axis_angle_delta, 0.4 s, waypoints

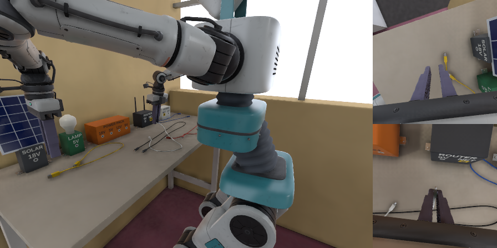R 532 -178 55, 17 -1 -99, -6 -100 0, 9. L 491 365 104, 0 0 -100, 99 -16 0, 21. Base. Camera -94 585 352, 46 -84 -30, -87 -48 2

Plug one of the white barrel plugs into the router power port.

right position: 0.7 -0.9 -0.3; rotation: -0.12 -0.14 0.98 2.5; gripper: 0.0
left position: 0.0 0.0 0.0; rotation: 0.89 0.02 -0.46 0.2
base: 0.0 0.0 0.0
